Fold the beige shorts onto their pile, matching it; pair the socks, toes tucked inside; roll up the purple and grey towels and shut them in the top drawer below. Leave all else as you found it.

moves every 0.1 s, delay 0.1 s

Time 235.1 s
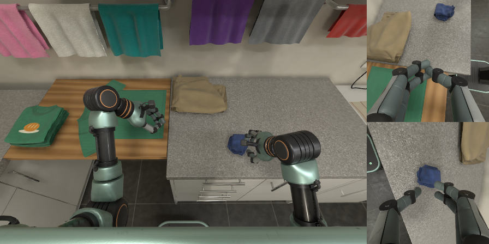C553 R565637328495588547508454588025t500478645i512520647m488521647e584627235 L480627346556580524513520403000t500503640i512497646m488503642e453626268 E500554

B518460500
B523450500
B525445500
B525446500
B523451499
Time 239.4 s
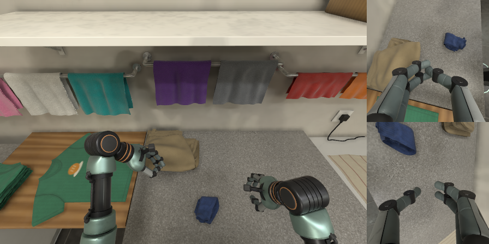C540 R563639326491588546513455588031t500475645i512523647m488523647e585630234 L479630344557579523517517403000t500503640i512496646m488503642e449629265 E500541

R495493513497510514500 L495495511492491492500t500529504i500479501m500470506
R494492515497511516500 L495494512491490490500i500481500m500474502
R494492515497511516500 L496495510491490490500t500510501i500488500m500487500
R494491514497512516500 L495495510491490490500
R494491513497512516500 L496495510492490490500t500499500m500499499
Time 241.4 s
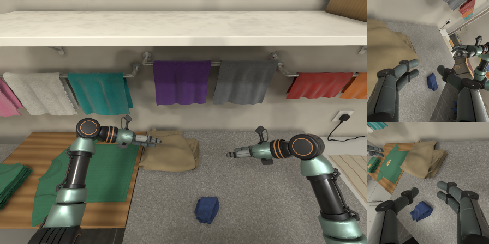C540 R551625356436566540576547544037t500472645i512526647m488526647e599621262 L472621366586546524552428453036t500528646i512474647m488474647e425620277 E500541

R495494512492509515500 L497495509488492491500
R495493512491509514500 L497496508488492491500
R495493512490509514500 L496496508488492490500
R495493512490508514500 L496495508488493490500
R495493511490508514500 L497495509488493491500
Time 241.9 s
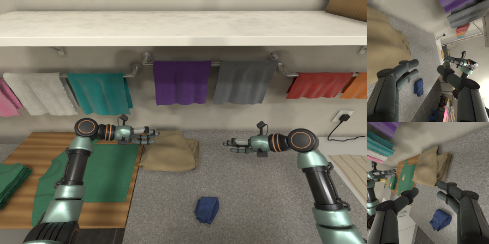C540 R548622363427555540566572522037t500472645i512526647m488526647e597621266 L471619371589536526542412478036t500527646i512474647m488474647e423619279 E500541

R495493512490508514500 L497495509487493491500
R495493512489508514500 L497496508487493490500
R495494511489507514500 L497496508487493490500
R495493511489507515500 L497496508487493490500
R494493511490508515500 L497495508487494490500
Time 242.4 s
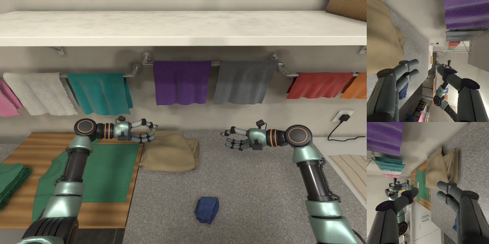C540 R545618369419543540546589498037t500472645i512526647m488526647e594620271 L469617376591527530527404504036t500527646i512474647m488474647e423617281 E500541

R494493511490508514500 L497495508487494491500
R495493512489507514500 L497495508487494491500
R495493511488505514500 L497496508487494490500
R495494511488505514500 L497496508488494489500
R495494511488505514500 L497496508488494490500
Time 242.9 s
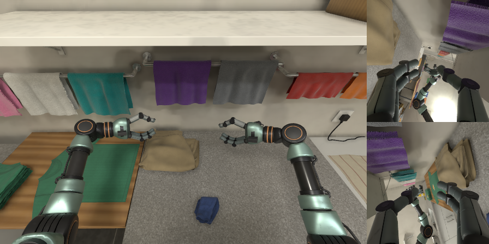C540 R542615376415530542521594474037t500472645i512526647m488526647e590620275 L468615382592518535507405529036t500527646i512474647m488474647e422616283 E500541

R495494511489505514500 L497496508487494490500
R495493511488505514500 L497495507487494489500
R495493511488505514500 L497496507487495489500
R495494510488505514500 L497496507487495490500
R495493511488505514500 L498495508487495490500
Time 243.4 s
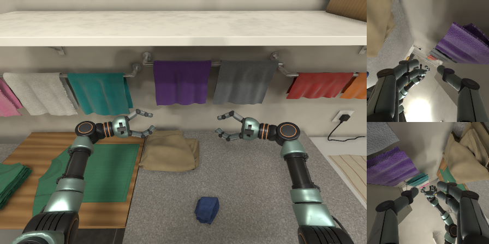C540 R539612382412518545494588453037t500472645i512526647m488526647e587619278 L466613386591509541486415550036t500527646i512474647m488474647e423616283 E500541

R495493511488505515500 L498496508487495489500
R495494510488504514500 L498496508488495489500
R495494510487504514500 L498496507488495489500
R495493511487504514500 L498496507487495489500
R495494511487503515500 L497496507487496488500
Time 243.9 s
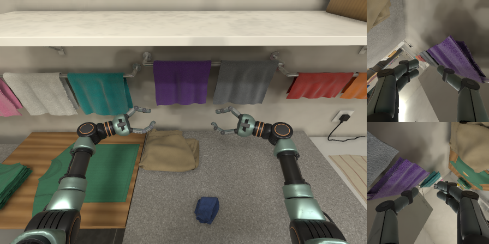C540 R536608390413505549467567434037t500472645i512526647m488526647e583618282 L465611392588501548463436567036t500527646i512474647m488474647e424615284 E500541

R494494510488503515500 L497495507488496488500
R495493510488503514500 L497495507488495489500
R495493510487503514500 L498496507488495489500
R495493509488503513500 L498496507488496489500
R496495507490503511500 L498496505490497491500
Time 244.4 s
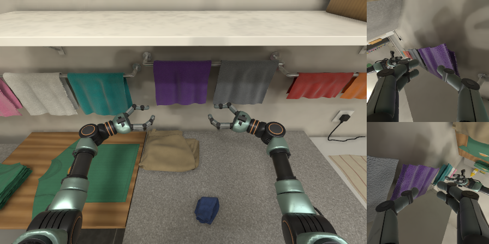C540 R534606395415496552451543424037t500472645i512526647m488526647e578617285 L463609396584494555448458575036t500527646i512474647m488474647e425615284 E500541

R498496505493502508500 L499496503494497494500
R498498502 L500498501497498497500
R499498500
hold
hold
hold
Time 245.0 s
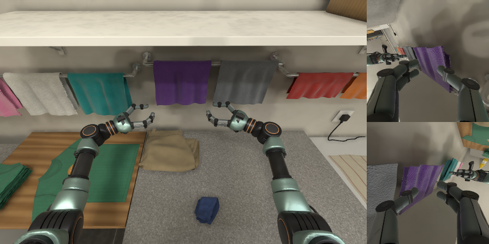C540 R533605397416493554447535423037t500472645i512526647m488526647e577617285 L463609397582493557444466576036t500527646i512474647m488474647e425616284 E500541

hold
L500498498
hold
L500498498
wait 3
R499500502500500501500 L501500502499500499500
R498501505 L503500505
R497502509500501501500 L505501509498500498500
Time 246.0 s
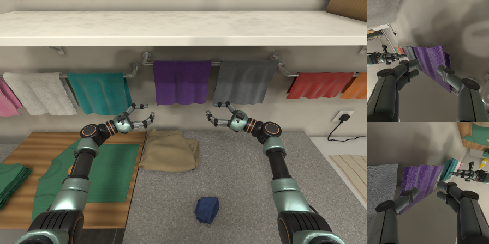C540 R533605398416493554447534423037t500472645i512526647m488526647e576616287 L463609398582493557444467576036t500527646i512474647m488474647e426615286 E500541

R497503512498501501500 L505502511498499498500
R496503513497501501500 L505502512497499498500
R496503512497501501500 L505501512497499498500
R496503512497502501500 L506501512497499498500
R496502512497502502500 L505501511496499498500
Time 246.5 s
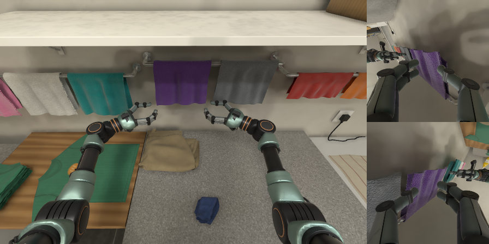C540 R531607404417493556445530422037t500472645i512526647m488526647e573612292 L466610404581492558442472577036t500527646i512474647m488474647e429611291 E500541

R496501513496501503500 L505500512496499498500
R497500513496501503500 L504499513495499497500
R497498513495501504500 L504497514495499496500
R496498511494500505500 L503497512495499496500
R493496507496500505500 L506497507496499497500
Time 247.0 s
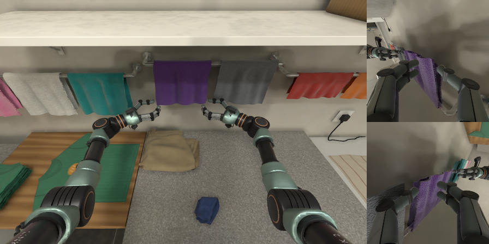C540 R529608412419492558442520421037t500472645i512526647m488526647e571606299 L468611412579493560440482578036t500527646i512474647m488474647e432604298 E500541

R490497501498500503500 L510498502497499499500
R488498498 L514498498
R487498497500500501500 L515498496
R489498496 L513498496
R492498497 L508498498
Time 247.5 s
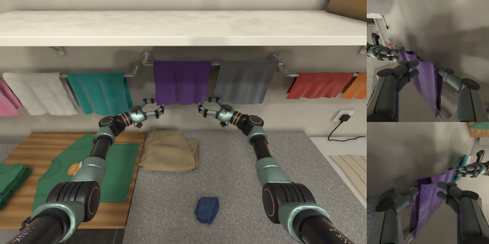C540 R523607413419490558441515420037t500472645i512526647m488526647e567606299 L474610413579493561439486578036t500527646i512474647m488474647e435605298 E500541

R496499498 L504499498
hold
hold
hold
hold
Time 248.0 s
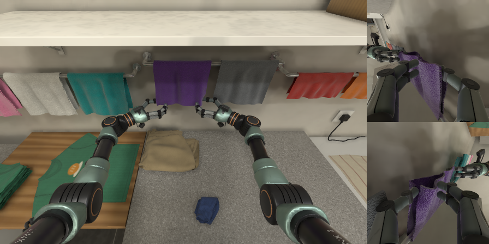C540 R522608413419490558441515420037t500472645i512526647m488526647e567606299 L475610413579493561438486578036t500527646i512474647m488474647e436605298 E500541

hold
R500498497 L500498497
hold
hold
hold
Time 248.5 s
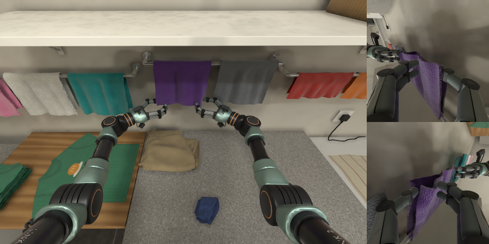C540 R522607413419490558441515420037t500472645i512526647m488526647e567607299 L475610413579493561438486578036t500527646i512474647m488474647e436606298 E500541

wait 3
R500500497
R499502496
R498503496
R496503495
R495502495
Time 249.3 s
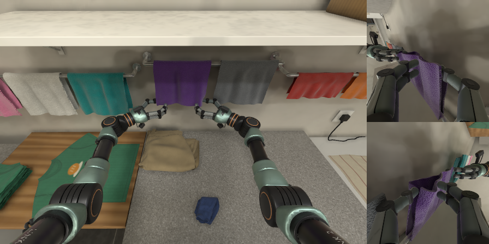C540 R521609412419490558441515420037t500472645i512526647m488526647e566608298 L475610413579493561438486578036t500527646i512474647m488474647e436606298 E500541

R493501495
R492499496
R492498496
R494497497
R496498498
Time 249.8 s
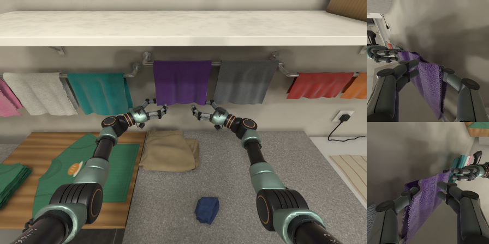C540 R517609411419490558441515421037t500472645i512526647m488526647e564609297 L475610413579493561438486578036t500527646i512474647m488474647e436606298 E500541

hold
hold
R500498498
hold
hold
